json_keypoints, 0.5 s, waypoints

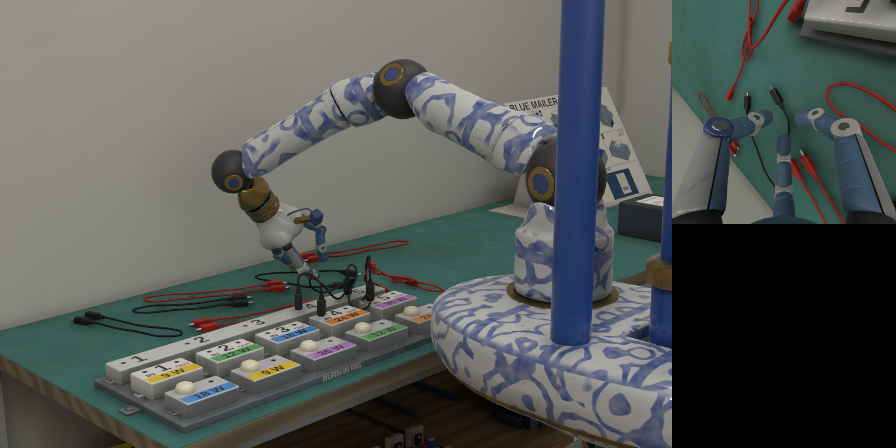R 603 3 55, -8 -63 -77, 20 75 -63, 29, tips 0 -23 146, 19 11 146, -20 11 146. Base. Camera -800 1243 599, 71 -66 -24, -68 -73 -2
{"arm": {"points": [612.8, 78.3, 148.4, 598.5, -15.5, 70.9, 608.2, 21.6, 39.9], "thumb": [0.0, -23.3, 146.3], "index": [19.1, 11.4, 146.1], "middle": [-19.6, 11.2, 146.5]}, "base": [0.0, 0.0, 0.000]}

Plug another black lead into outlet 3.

{"arm": {"points": [601.7, 74.6, 131.2, 589.2, -22.8, 57.9, 594.2, 13.8, 25.1], "thumb": [0.0, -23.3, 146.1], "index": [19.5, 11.5, 146.2], "middle": [-18.9, 11.4, 146.5]}, "base": [0.0, 0.2, 0.000]}
